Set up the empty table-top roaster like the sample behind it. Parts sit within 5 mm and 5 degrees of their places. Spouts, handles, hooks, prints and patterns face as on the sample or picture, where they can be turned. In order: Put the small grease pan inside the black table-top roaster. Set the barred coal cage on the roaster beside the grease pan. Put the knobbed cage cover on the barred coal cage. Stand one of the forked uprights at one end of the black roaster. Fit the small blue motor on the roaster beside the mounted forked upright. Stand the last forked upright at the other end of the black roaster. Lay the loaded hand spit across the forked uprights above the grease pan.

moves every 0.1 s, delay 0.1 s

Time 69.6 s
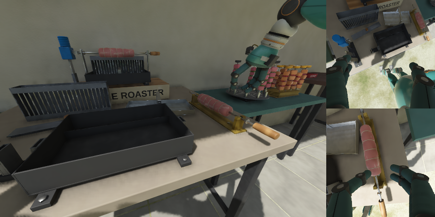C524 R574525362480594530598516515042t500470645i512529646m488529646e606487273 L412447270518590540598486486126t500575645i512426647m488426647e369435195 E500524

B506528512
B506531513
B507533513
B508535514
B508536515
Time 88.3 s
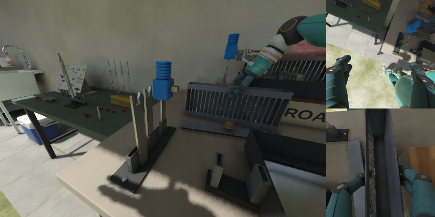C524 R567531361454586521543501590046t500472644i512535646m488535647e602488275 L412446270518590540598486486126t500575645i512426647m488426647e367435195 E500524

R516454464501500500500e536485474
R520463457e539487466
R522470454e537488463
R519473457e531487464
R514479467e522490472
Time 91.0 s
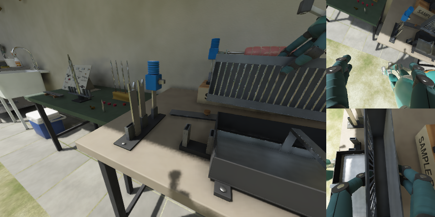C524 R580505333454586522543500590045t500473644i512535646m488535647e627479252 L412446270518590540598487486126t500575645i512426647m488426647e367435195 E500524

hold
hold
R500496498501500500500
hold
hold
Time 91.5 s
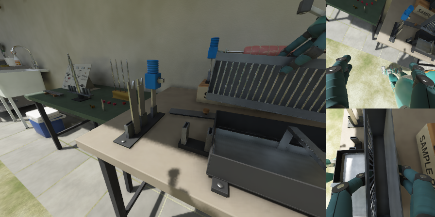C524 R580506333454586522543500590045t500473644i512535646m488535647e627478251 L412446270518590540598486486126t500575645i512426647m488426647e368435194 E500524

hold
hold
hold
R500495499
R502495495
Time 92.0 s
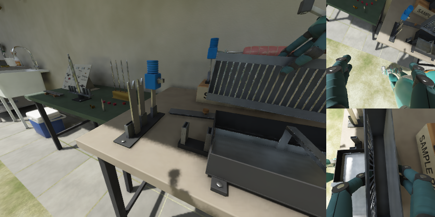C524 R580506333454586522543500590045t500473644i512535646m488535647e627478251 L412446270518590540598486486126t500575645i512426647m488426647e367435195 E500524

R504494489
R508493480
R513494470
R513498469
R507506480
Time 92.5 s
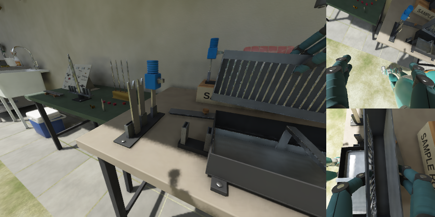C524 R584505323454586522543499590045t500473644i512535646m488535647e634475240 L412446270518590540598486486126t500575645i512426647m488426647e367435195 E500524

R502508492
hold
hold
hold
hold
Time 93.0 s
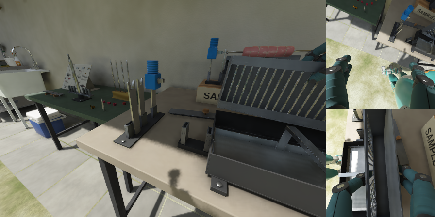C524 R585508320454586522543500590045t500473644i512535646m488535647e634476238 L412446270518590540598486486126t500575645i512426647m488426647e367435195 E500524

R501497499t500531488
hold
hold
hold
hold
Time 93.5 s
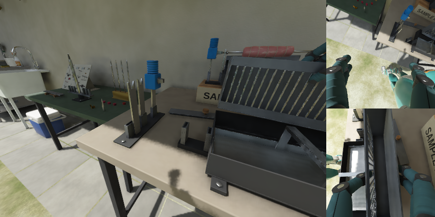C524 R585508320454586522543500590045t500473644i512535646m488535647e634476238 L412446270518590540598486486126t500575645i512426647m488426647e367435195 E500524

hold
R499496499
hold
R499495499
hold
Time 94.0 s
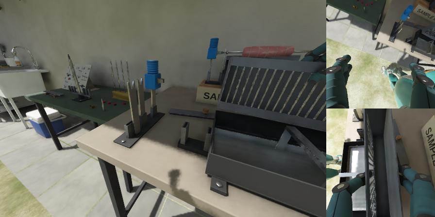C524 R585508320454586522543500590045t500472644i512535646m488535647e634476238 L412446270518590540598486486126t500575645i512426647m488426647e367435195 E500524

hold
R500499500501501498500
R500503500501502495500
R499505500500502494500
R499504500500502495500
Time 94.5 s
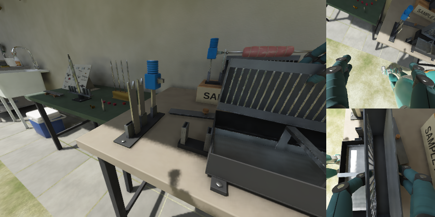C524 R585510320457587523544498590045t500473644i512535646m488535647e634476238 L412446270518590540598486486126t500575645i512426647m488426647e367435195 E500524

R499506500501501497500
R500509499
R500515498
R500519499500500500500
R500521499
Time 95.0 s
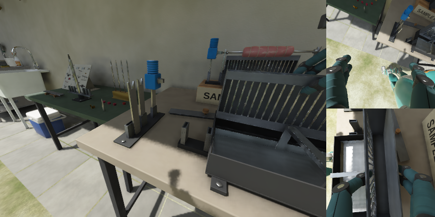C524 R584516320462589524545496589045t500473644i512535646m488535647e634478238 L412446270518590540598486486126t500575645i512426647m488426647e367435195 E500524

R500519499
R500515498
R500517497t500529489i500469491m500469490
R500519496
R499518496t500531487i500470492m500470492
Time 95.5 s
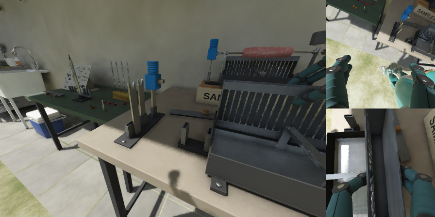C524 R585523322462589525546495589044t500474643i512536646m488536646e634481238 L412447270518590540598486486126t500575645i512426647m488426647e368435195 E500524

hold
hold
hold
hold
R500496499501500500500
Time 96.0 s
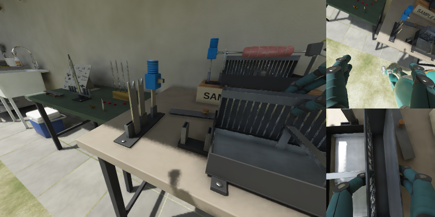C524 R585528321463590524546495589044t500474644i512535647m488535647e634483237 L412446270518590540598486486126t500575645i512426647m488426647e367435195 E500524

hold
R500496499
R500497499
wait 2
R500497499
hold
R499500500t500525490i500478495m500478495
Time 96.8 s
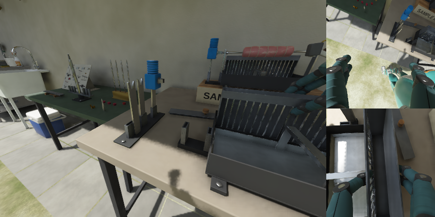C524 R584529321463590525546494589044t500474644i512535647m488535647e634483237 L412446270518590540598486486126t500575645i512426647m488426647e367435195 E500524

Rt500509498i500492499m500492499
R500499499t500499500i500501500m500501500
R501493500t500498500i500502500m500502500
R501485500t500498500i500503500m500503500
R500477501t500499500i500504500m500504500
R498472503t500488500i500509500m500509500
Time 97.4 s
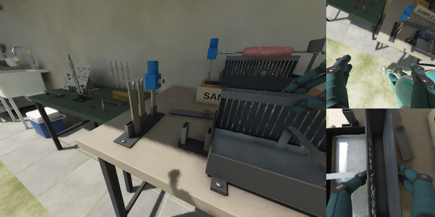C524 R584524321463589525545494589054t500468645i512539647m488539647e634481237 L412447270518590540598486486126t500575645i512426647m488426647e367435195 E500524

R491468513500502500500t500486500i500507500m500507500
R483468523500505501500t500498500i500496500m500496500
R475478533500507502500t500499500i500489499m500489499
R470489540500508502500t500511499i500494499m500495499
R467498543500508502500t500503500i500498500m500498500
